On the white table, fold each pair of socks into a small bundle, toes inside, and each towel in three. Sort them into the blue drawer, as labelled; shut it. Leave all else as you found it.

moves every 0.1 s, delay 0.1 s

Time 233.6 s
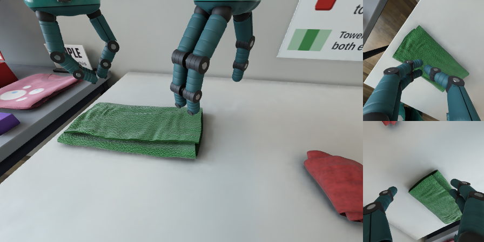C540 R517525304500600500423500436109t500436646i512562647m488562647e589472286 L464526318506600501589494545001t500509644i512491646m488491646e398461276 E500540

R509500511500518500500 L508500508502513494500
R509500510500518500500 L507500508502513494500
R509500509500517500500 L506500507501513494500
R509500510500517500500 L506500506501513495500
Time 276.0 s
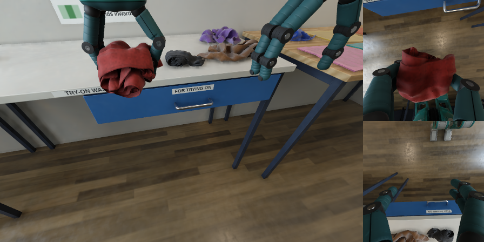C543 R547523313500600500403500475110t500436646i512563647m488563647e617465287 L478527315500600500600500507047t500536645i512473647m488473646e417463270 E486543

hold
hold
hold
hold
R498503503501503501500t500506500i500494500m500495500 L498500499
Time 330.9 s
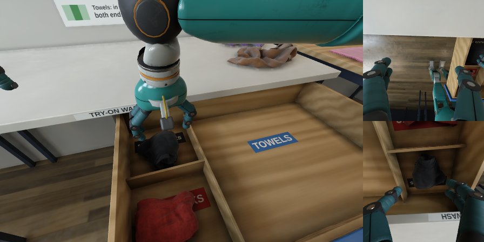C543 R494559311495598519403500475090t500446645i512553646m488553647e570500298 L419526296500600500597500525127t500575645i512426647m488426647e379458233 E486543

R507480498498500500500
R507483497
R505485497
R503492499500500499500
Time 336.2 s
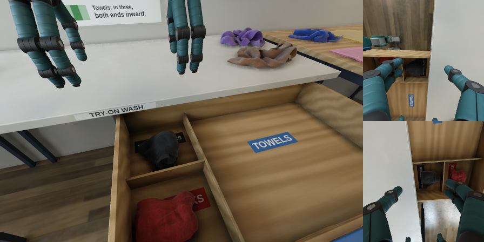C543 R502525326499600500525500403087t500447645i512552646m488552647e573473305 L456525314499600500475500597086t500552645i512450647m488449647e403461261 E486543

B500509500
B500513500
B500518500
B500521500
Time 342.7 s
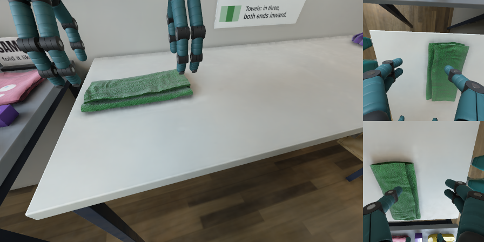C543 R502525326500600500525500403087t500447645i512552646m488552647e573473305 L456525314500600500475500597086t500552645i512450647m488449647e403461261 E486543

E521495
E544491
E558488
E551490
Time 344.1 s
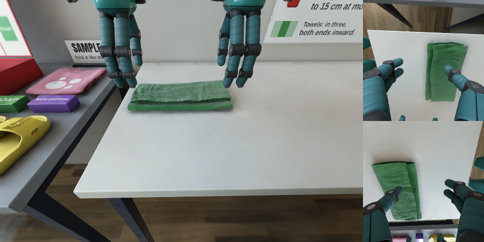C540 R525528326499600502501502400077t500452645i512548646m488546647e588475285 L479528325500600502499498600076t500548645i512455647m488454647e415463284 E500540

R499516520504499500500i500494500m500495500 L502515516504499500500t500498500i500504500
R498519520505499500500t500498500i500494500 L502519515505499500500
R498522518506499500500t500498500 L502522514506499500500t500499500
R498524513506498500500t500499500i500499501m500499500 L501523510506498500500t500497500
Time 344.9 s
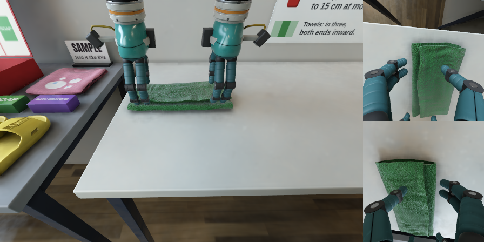C540 R525546337499599514504514401065t500458645i512540647m488540647e585483285 L480546334499599514496486599066t500543645i512460647m488460647e418473285 E500540

R500517500t500499500i500501500 L500517500t500499500i500499500m500499500
R500509500t500499500 L500509500
R500503500
hold
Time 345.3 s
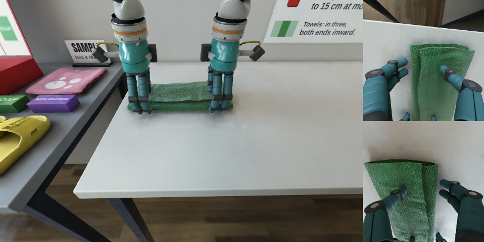C540 R524551337499599514504514401066t500458645i512541647m488541647e584486284 L480550334499599514496486599066t500542645i512459647m488460647e419475285 E500540

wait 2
R500501500 L500501500
R500502500 L500502500
R500503500 L500503500
R500503501 L500503501
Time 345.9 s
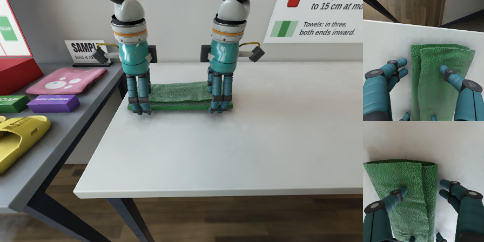C540 R524552337499599514504514401066t500458645i512541647m488541647e584486284 L480551334499599514496486599066t500542645i512459647m488460647e419476285 E500540

R500503501 L500503501
R500503500 L500503500
R500503500 L500503500
R500503500 L500503500m500499500
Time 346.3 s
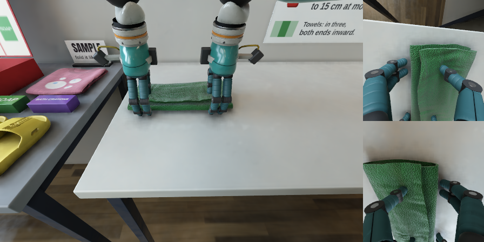C540 R525553337499599514504514401066t500458645i512541646m488541647e584487284 L480552334499599514496486599065t500542645i512459647m488460647e419476285 E500540

hold
Li500499500
R500503501 Lm500498500
hold
Lm500497500
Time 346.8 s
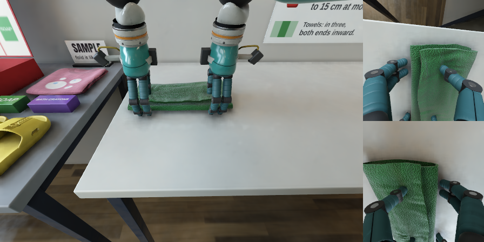C540 R525553337499599513504513401066t500458645i512541646m488541646e583487285 L480552334499599514496486599065t500542645i512460646m488460646e419476285 E500540

hold
Rt500504500i500496500m500496500 Lt500496500i500504500m500503500
R500502502t500505500i500495500m500495500 L500502502t500495500i500505500m500505500
R500502503t500505500 L500502503
R500501504t500505500i500495500m500495500 L500501505t500495500i500505500m500505500
R500501504t500505500i500495500m500495500 L500501505t500495500i500505500m500505500
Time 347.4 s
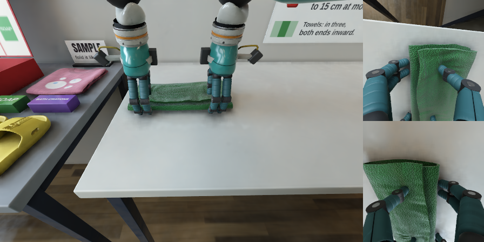C540 R525553338499599514504514401056t500463645i512536646m488536646e583487285 L480552335499599514496486599055t500536645i512464646m488465646e419476285 E500540

R500501504t500505500i500495500m500495500 L500500504t500495500i500505500m500505500
R500501504t500505500i500495500m500495500 L500500504t500495500i500505500m500505500
R500501504t500505500i500495500m500495500 L500501504t500495500i500505500m500504500
R500501504t500505500i500496500m500496500 L500501504t500495500i500505500m500505500
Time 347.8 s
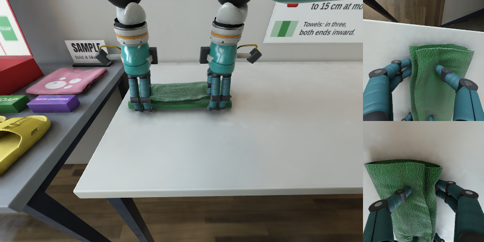C540 R524553339499599514504514401046t500468645i512531646m488531646e582487285 L480552336499599514496486599046t500531645i512469646m488469646e420477285 E500540

R500502504t500505500i500496500m500496500 L499502504t500495500i500505500
R500502504t500505500i500496500m500496500 L500502503t500495500i500505500m500505500
R500502503t500505500i500496500m500496500 L500502503t500495500i500505500m500504500
R500502503t500505500i500496500m500496500 L499501504t500495500i500505500m500504500
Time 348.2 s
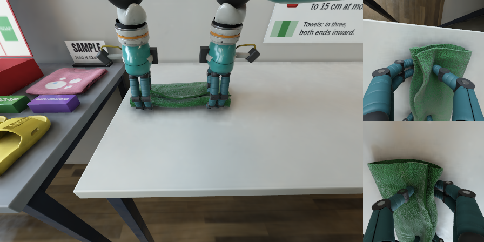C540 R524553341499599514504515401036t500474645i512527646m488527646e581487285 L480552338499599515496485599035t500526645i512475646m488474646e421477286 E500540

R500502503t500504500i500496500m500496500 L500502504t500495500i500505500m500504500
R500502503t500504500i500496500m500496500 L500502503t500495500i500505500m500504500
R500502503t500504500i500496500m500496500 L500502503t500496500i500505500m500505500
R500502504t500504500i500496500m500496500 L500502504t500495500i500505500m500505500
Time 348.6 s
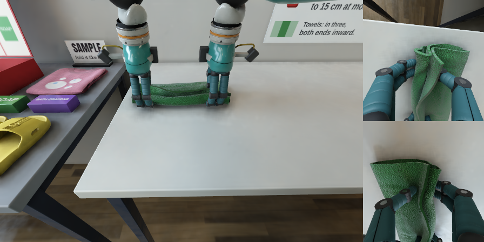C540 R524553342499599515504515401027t500479645i512523646m488523646e580486285 L480552339499599515496485599026t500521645i512479647m488477647e422477286 E500540

R500503504t500504500i500496500m500496500 L499502504t500495500i500505500m500505500
R500502503t500504500i500496500m500496500 L499502503i500505500m500505500
R500502502t500503501i500495500m500495500 L500502502t500495500i500506500m500506500
Rt500503501i500495500 Lt500495500i500506500m500506500
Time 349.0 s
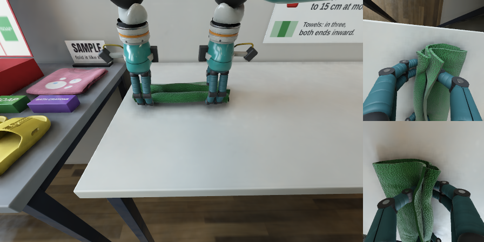C540 R524553344499599515504515401019t500483645i512519647m488520647e579486286 L480552340499599515496485599018t500517646i512483647m488481647e423477286 E500540

R500503501t500504501i500495500m500495500 L499503501t500495500i500507499m500506499
Rt500505500i500494500m500495500 Lt500500499i500507499m500507499
Rt500500499i500494500m500494500 Lt500500499i500508499m500507499
Rt500500499i500493499m500494499
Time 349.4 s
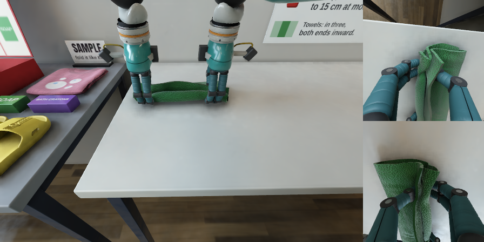C540 R524553344499599515504515401016t500484646i512516648m488517647e579486286 L479552341500599515496485599016t500518646i512486648m488484647e423477286 E500540

Ri500492499m500493499 Lt500499500i500508499m500507499
Ri500492499m500494499 Lt500499500i500508499m500507499
Rt500501500i500493499m500494500 Lt500499500i500508499m500507499
Rt500501500i500492499m500494500 Li500503498m500507499
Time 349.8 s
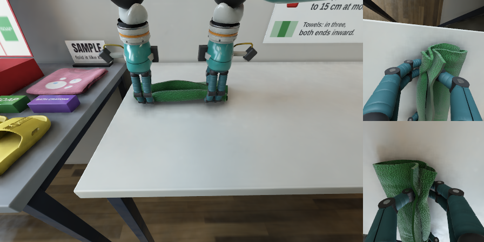C540 R524553344499599515504515401013t500482646i512512648m488513647e579486286 L480552340500599515496485599015t500520646i512490648m488488648e423477286 E500540

Ri500492499m500493499 L499503501m500508499
Rt500501500i500492499m500492499 Lt500498499m500508499
Ri500491499m500492499 Lt500495499i500506498m500505498
Ri500496498 Lt500485494i500513495m500512494
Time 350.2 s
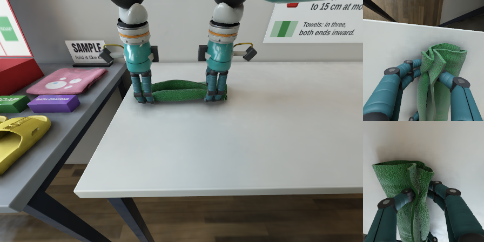C540 R524553344499599515504515401012t500480646i512508649m488509648e579486286 L480552341500599515496485599015t500521646i512489647m488490648e423477286 E500540

Rt500504499i500494497m500495498 Lt500476490i500520492m500518491
Rt500515495i500487494m500488494 Lt500474488i500521490m500520490
Rt500523490i500480490m500482490 Lm500519490
Rt500528487i500477488m500479489
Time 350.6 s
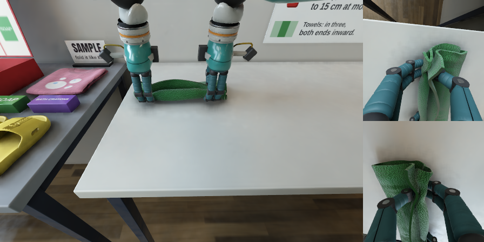C540 R524553344499599515504515401009t500481646i512506648m488507647e579486286 L480552341500599515496485599009t500518645i512493647m488492647e423477286 E500540

hold
Rt500526488
Rt500525488
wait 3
R502497500500501500500 L498496502501500500500
R503490500502502500500 L498490503502501500500
R503483501504502500500 L498484504503501500500
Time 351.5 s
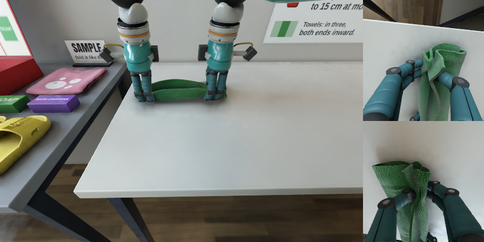C540 R524552344499599515504515401007t500482645i512505647m488507647e580485286 L479551341500599516496484599008t500518645i512493647m488492646e422476286 E500540

R503480501505502499500 L499480504505501501500
R503477501507502499500 L499476504508501501500
R503475501509502500500 L499475504510501500500
R502474500511501500500 L499474504511501500500
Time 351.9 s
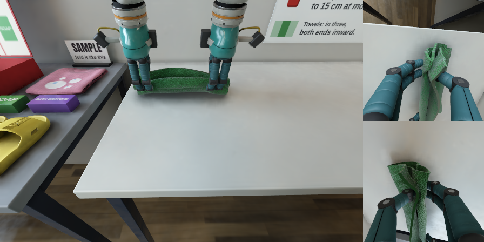C540 R525542344500597525502525403007t500482645i512505647m488507647e585481285 L480542343499597525499475597008t500518645i512493647m488493646e418470285 E500540

R502474500511501500500 L499473504511501500500
R502476501510502500500 L498475503510501500500
R502479501509502500500 L499478502509501500500
R502483500508502500500 L499482502508500500500
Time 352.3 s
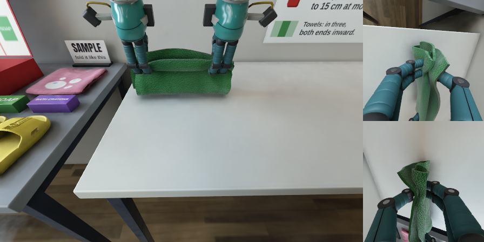C540 R525531345500592539500539408007t500482645i512504647m488506647e589477285 L480531344500592540500460592008t500518645i512494646m488494646e414465284 E500540

R502486500506501500500 L499485501506500500500
R502491501 L499491501
R501497501501501499500i500481490 L498497501502500500500
hold
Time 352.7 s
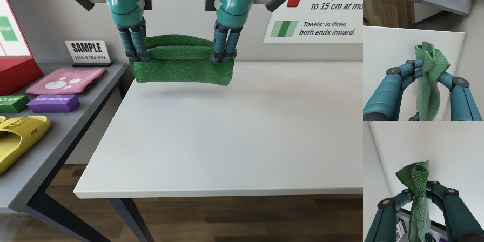C540 R525526345500589546499546411006t500481645i512504646m488506646e590476285 L480525345501589546501454589008t500519645i512494646m488494645e413463284 E500540

hold
R502500500 L499500500
hold
hold
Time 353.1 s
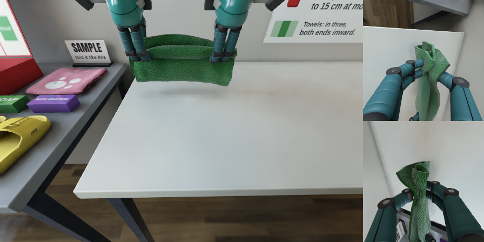C540 R525526345501589546499546411006t500481645i512504646m488506646e590475285 L480525345501589546501454589008t500519645i512494646m488494645e413463284 E500540

hold
hold
hold
hold
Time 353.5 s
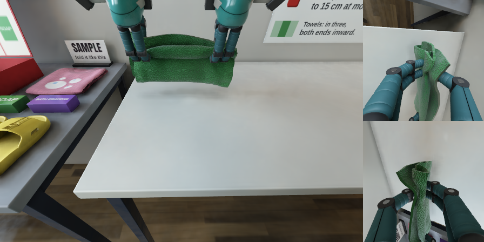C540 R525526345501589546499546411006t500481645i512504646m488506646e590476285 L480525345501589546501454589008t500519645i512494646m488494645e413463284 E500540

hold
hold
hold
hold
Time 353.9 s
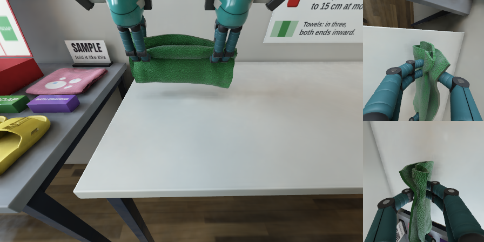C540 R525526345501589546499546411006t500481645i512504646m488506646e590476285 L480525345501589546501454589008t500519645i512494646m488494645e413463284 E500540

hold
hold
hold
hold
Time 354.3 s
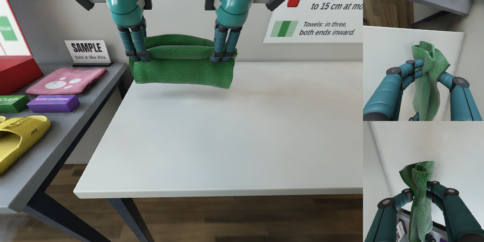C540 R525526345501589546499546411006t500481645i512504646m488506646e590476285 L480525345501589546501454589008t500519645i512494646m488494645e413463284 E500540

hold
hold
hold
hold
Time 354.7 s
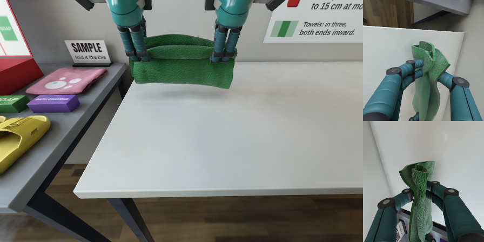C540 R525526345501589546499546411006t500481645i512504646m488506646e590476285 L480525345501589546501454589008t500519645i512494646m488494645e413463284 E500540

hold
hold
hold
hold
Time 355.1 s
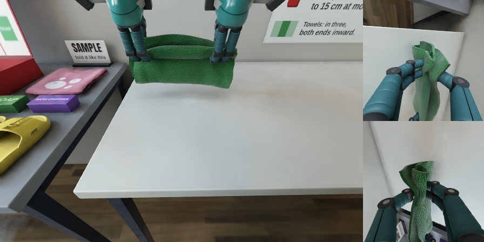C540 R525526345501589546499546411006t500481645i512504646m488506646e590476285 L480525345501589546501454589008t500519645i512494646m488494645e413463284 E500540

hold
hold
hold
B498498500
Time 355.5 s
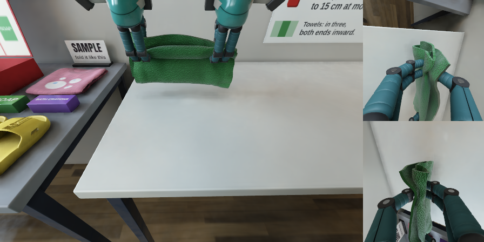C540 R525526345501589546499546411006t500481645i512504646m488506646e590476285 L480525345501589546501454589008t500519645i512494646m488494645e413463284 E500540

B495495500
B492490500
B489486500
B485483500
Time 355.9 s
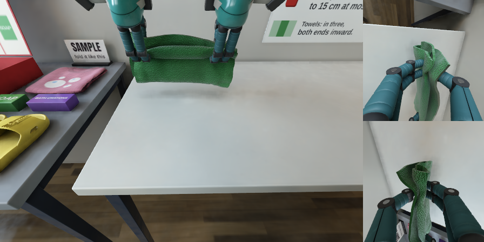C540 R525526345501589546499546411006t500481645i512504646m488506646e590476284 L480525345501589546501454589008t500519645i512494646m488494645e413463284 E500540

B482479500
B479476500
B477473500
B475470499
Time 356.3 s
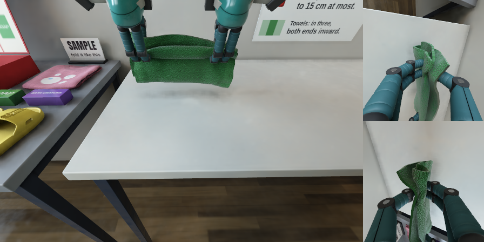C540 R525526345501589546499546411006t500481645i512504646m488506646e592476283 L480525345501589546501454589008t500519645i512494646m488494645e414463282 E500540

B472467499
B470466500
B469464500
B468463500
